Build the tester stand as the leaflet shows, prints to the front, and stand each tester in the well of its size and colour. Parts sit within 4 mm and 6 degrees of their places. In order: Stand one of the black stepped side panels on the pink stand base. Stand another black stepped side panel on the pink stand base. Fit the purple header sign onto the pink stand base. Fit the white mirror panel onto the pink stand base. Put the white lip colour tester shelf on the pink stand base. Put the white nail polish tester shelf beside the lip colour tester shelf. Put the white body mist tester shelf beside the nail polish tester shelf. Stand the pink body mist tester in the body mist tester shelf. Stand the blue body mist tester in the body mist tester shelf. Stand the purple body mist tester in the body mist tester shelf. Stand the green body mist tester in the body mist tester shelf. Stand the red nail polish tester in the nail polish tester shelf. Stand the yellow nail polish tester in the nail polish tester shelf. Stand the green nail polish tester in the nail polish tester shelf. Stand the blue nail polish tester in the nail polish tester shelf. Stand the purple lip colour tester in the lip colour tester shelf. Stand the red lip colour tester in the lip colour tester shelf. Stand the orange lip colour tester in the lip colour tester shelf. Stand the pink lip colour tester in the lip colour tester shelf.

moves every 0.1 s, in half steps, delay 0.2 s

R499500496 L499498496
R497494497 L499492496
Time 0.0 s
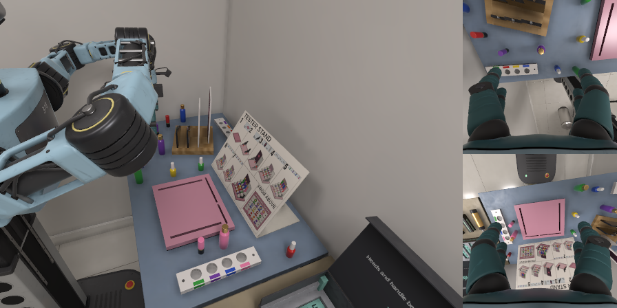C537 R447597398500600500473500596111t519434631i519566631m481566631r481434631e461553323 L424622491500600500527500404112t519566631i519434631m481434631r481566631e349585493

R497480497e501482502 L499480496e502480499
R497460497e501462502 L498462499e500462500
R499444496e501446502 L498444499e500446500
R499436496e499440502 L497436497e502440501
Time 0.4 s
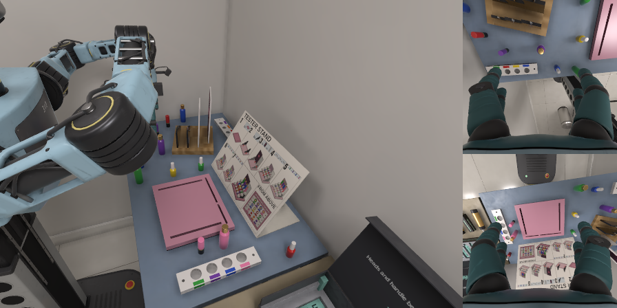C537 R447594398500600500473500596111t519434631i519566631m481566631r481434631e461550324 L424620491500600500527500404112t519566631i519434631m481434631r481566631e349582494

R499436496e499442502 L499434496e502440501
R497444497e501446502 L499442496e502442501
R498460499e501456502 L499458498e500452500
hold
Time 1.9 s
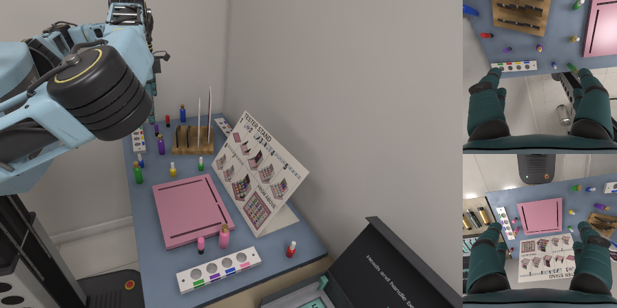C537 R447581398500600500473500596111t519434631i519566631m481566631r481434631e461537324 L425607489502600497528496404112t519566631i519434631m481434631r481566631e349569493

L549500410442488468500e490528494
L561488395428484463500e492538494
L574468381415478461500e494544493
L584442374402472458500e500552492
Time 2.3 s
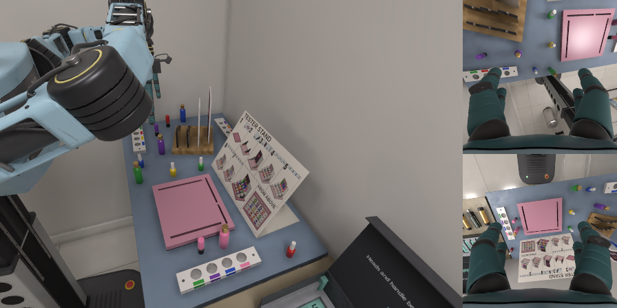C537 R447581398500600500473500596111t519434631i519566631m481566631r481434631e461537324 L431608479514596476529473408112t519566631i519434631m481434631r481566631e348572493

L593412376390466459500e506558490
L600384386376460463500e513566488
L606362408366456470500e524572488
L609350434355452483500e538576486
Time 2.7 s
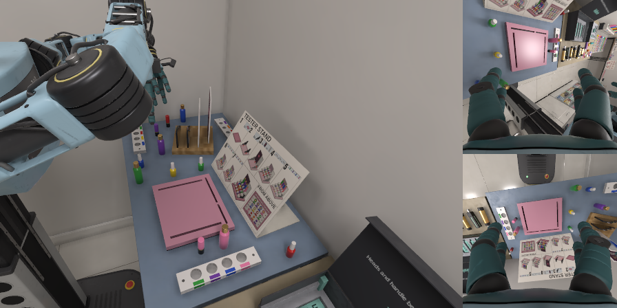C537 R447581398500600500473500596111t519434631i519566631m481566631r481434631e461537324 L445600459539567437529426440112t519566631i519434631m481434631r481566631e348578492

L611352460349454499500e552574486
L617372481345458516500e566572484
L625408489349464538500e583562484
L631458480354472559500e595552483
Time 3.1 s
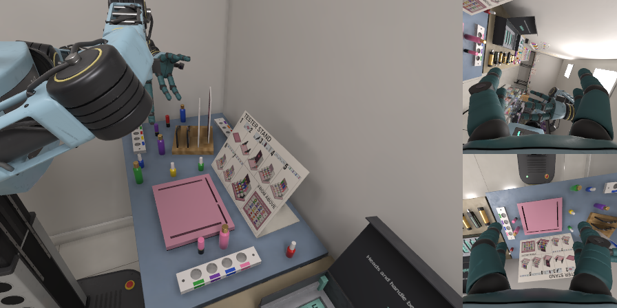C537 R447581398500600500473500596111t519434631i519566631m481566631r481434631e461537324 L464575445563502423525405518112t519566631i519434631m481434631r481566631e354589491

L633508454368482581500
L617546427391490595500
L589554422421492600500e594470502
L553546444447488595500e571434516
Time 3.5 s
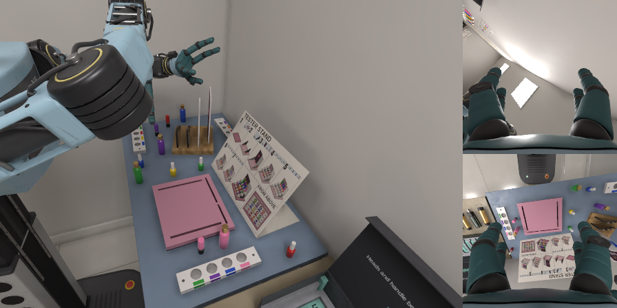C537 R447581398500600500473500596111t519434631i519566631m481566631r481434631e461537324 L486563444581467451535461585112t519566631i519434631m481434631r481566631e369597488

L522538475468484589500e547408527
L497536503479478586500e527398530
L478544525488472586500e517398524
L462560537497468588500e511410518
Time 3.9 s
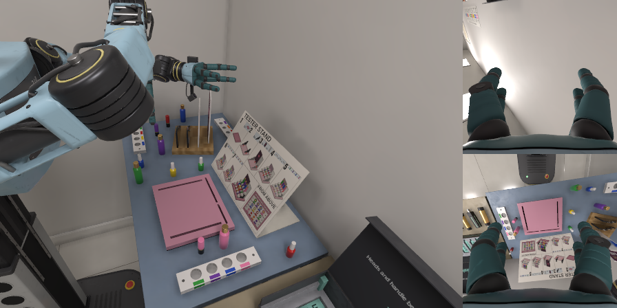C537 R448581398500600500473500596111t519434631i519566631m481566631r481434631e461537324 L499573434594503466533521592112t519566631i519434631m481434631r481566631e383586491

L451578540506468592500e515420510
L435590536515474595500e525430502
L418586532522482598500e529436499
Re500500500 L404572528523492595500e531440494
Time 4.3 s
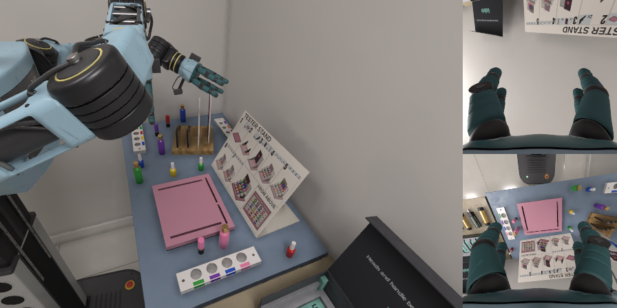C537 R447581398500600500473500596111t519434631i519566631m481566631r481434631e461537324 L495583440588542480506533594112t519566631i519434631m481434631r481566631e384575493

L395552526522498589500e527446491
L396532521521500579500e526450489
L403514518519502570500e524458489
L417502514515504558500e518462491
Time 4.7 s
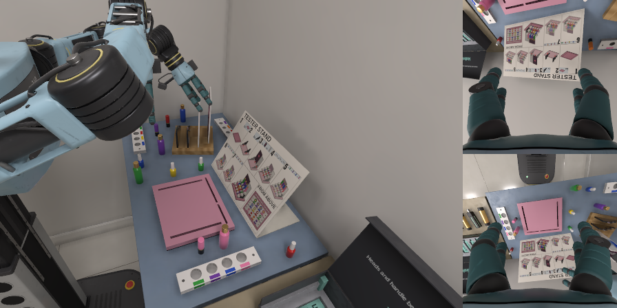C537 R448581398500600500473500596111t519434631i519566631m481566631r481434631e461537324 L479597446555583493484519597112t519566631i519434631m481434631r481566631e387565493

L435496511510504547500e516470492
L452496507509504533500e512476493
L471496501505502519500e509490495
L487496499503502510500e509494495
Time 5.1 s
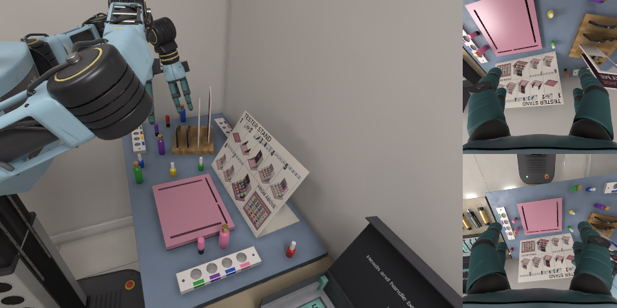C537 R447581398500600500473500596111t519434631i519566631m481566631r481434631e461537324 L464599450523597501481504598112t519566631i519434631m481434631r481566631e389558492

L495498497
hold
hold
hold
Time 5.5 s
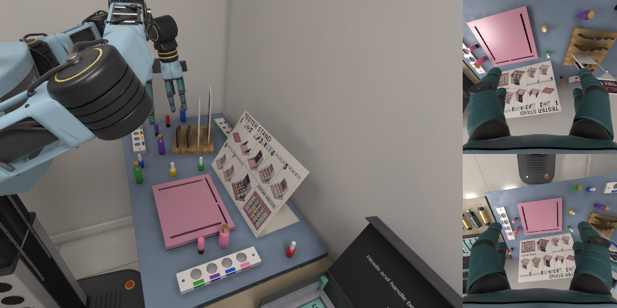C537 R447581398500600500473500596111t519434631i519566631m481566631r481434631e461537324 L460599451515599502482500598112t519566631i519434631m481434631r481566631e390557491

hold
L499498496
L498498494
L496496493
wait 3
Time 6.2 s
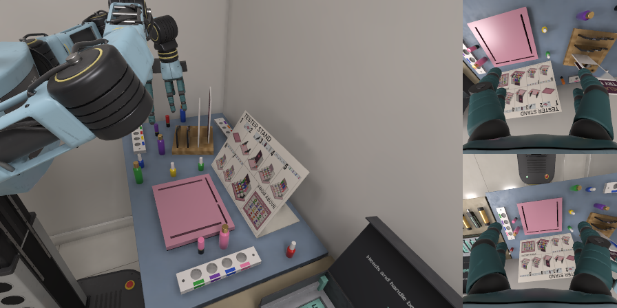C537 R447581398500600500473500596111t519434631i519566631m481566631r481434631e461537324 L460599450515599502482500598112t519566631i519434631m481434631r481566631e390557491

R511506478501498498500t500503500i500497500m500497500r500503500 L495516514501488502500t500497500i500504500m500504500r500496500
R526514456501496498500t500512500i500488500m500488500r500512500 L490534532501472502500t500488500i500512500m500512500r500488500
R546526426501494496500 L484560556499452504500t500488500i500512500m500512500r500488500
R563534402502492493500t500511500i500489500m500489500r500511500 L478580574497436505500t500489500i500511500m500511500r500489500
R573538387502490493500t500511499i500490499m500490499r500510499 L474594590498426507500t500489500i500511500m500511500r500489500
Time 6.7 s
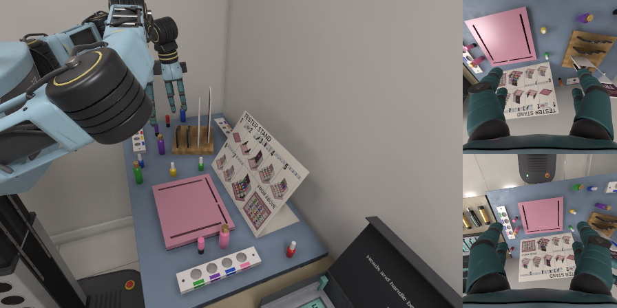C537 R449582396501600500472500596108t519438631i519562632m481562632r481438632e462538321 L460601453514599503476500597108t519562631i519438631m481438631r481562631e389558492

R580538379502488491500t500511500i500489500m500489500r500511500e496536375 L472600596498420507500t500489500i500511500m500511500r500489500
R582534375502488491500t500511500i500489500m500489500r500511500 L471604601496416507500t500489500i500511500m500511500r500489500
R582528373502488491500t500512500i500488500m500488500r500512500 L469604601495416505500t500489500i500511500m500511500r500489500
R583524370502488491500t500512500i500489500m500489500r500511500 L468606604495416505500t500489500i500511500m500511500r500489500
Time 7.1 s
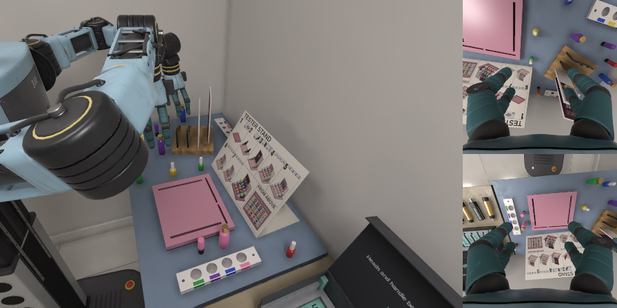C537 R461588379504600503466499594079t519453631i519549631m481549631r481451631e464544302 L456616467508600506440500580079t519547631i519451631m481451631r481548632e381563494

R583522370502488491500t500512500i500489500m500489500r500511500 L470604603495416503500t500489500i500511500m500511500r500489500
R584524372500490492500t500512500i500488500m500488500r500512500 L470604603495416503500t500488500i500512500m500512500r500488500
R584524374500490492500t500507500i500488500m500488500r500512500e445530411 L471602601494418502500t500488500i500512500m500512500r500488500
R577524384500492494500t500505500i500493500m500493500r500507500 L474596588494430500500t500489500i500512500m500512500r500488500
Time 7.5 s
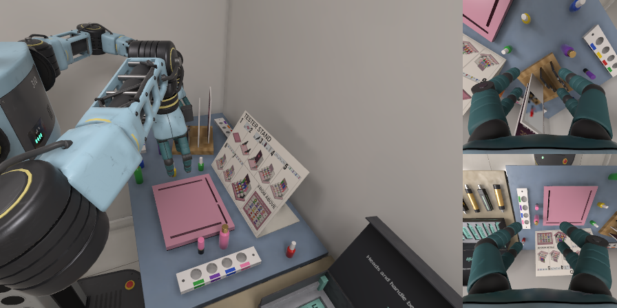C537 R476592358509599506460498591053t519467631i519536631m481536631r481464631e458551281 L451634484502600504410500543054t519534631i519464632m481464632r481536632e375568495

R566522400500494494500t500504500i500494500m500494500r500506500 L478588572496442499500t500494500i500508500m500508500r500494500e506512498
R550518423t500504499i500496499m500496499r500504499 L486570547498462499500t500496499i500506499m500506499r500494499
R537512445499498496500t500508498i500488497m500488497r500512497 L492554525499478498500t500497499i500504499m500504499r500495499
R520508468t500501500i500498500m500498500r500502500 L497532511t500493498i500509497m500509497r500490497
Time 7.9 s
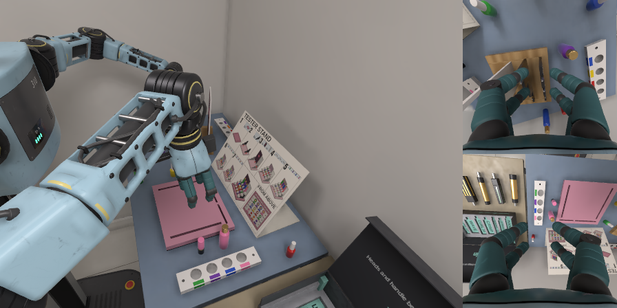C537 R490597337512599508455499589033t519476631i519526631m481526631r481474631e448557266 L446652500499600500400499498027t519521631i519477632m481477632r481523632e375571495

R508504483 Lt500499499i500503499m500503499r500497499
Rt500497501 Lt500496499i500507498m500507498r500493498
Lt500503501i500498501m500498501r500502501
Rt500499500
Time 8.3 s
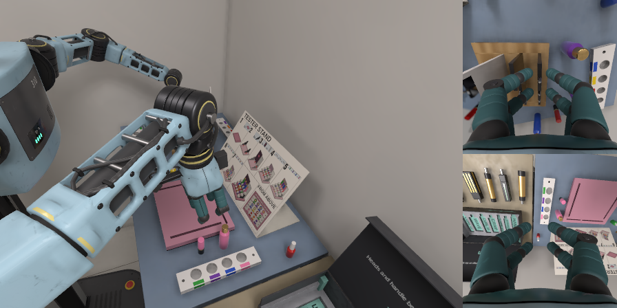C537 R494598332513599507454500589026t519478631i519521631m481521631r481479631e446558264 L446658503500600500400500491017t519516630i519483630m481483630r481517630e376572495

hold
Li500498501m500498501
hold
R497498497
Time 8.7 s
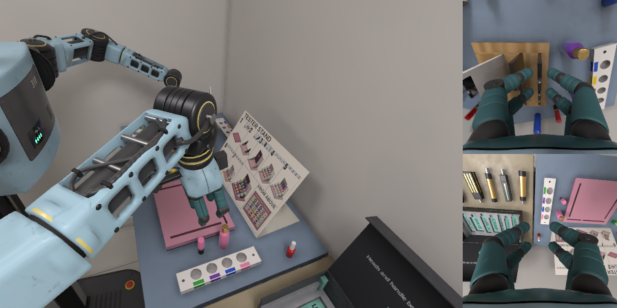C537 R494598332513599507454500589029t519477631i519523631m481523631r481477631e446558264 L446658503500600500400500491021t519519631i519481631m481481631r481518631e376572495

hold
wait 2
L499520502
L499542504
L499554504
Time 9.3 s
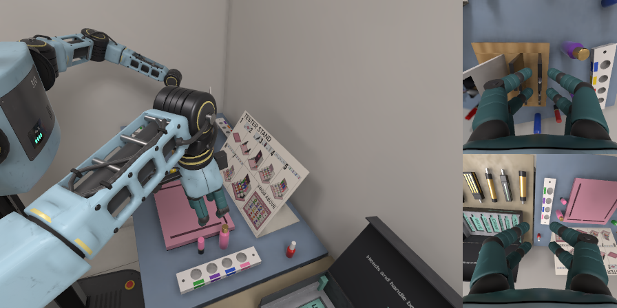C537 R494598332513599507454500589029t519477631i519523631m481523631r481477631e446558264 L446658503500600500400500491022t519519631i519481631m481481631r481518631e376572495

L499552502502502499500t500496500i500505500m500505500r500496500
L498536501
Lt500496500i500505500m500505500
Lt500496500i500505500m500505500r500496500
